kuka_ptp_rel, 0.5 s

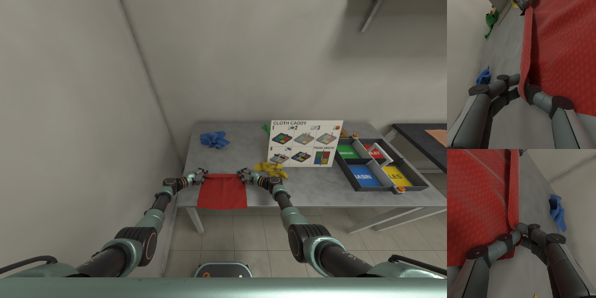R joints 20 2 42 80 -44 -75, 616 -99 829, 58 67 -46, 62 0 79, 0, tips 0 -9 144, 12 0 147, -12 4 146. L joints 19 3 44 81 -45 -75, 611 106 829, 59 -67 -45, -61 -1 -79, 0, tips 0 3 142, 12 -7 145, -12 -6 145. Torso joints 851. Base. Head 0 49. Camera 133 0 1609, 66 0 -75, 0 -100 0

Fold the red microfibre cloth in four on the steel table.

R: PTP_REL {A1 -1.00, A2 0.03, A3 1.26, A4 -0.01, A5 -0.12, A6 0.24}
L: PTP_REL {A1 -1.38, A2 0.03, A3 1.98, A4 -0.56, A5 -0.08, A6 0.89}
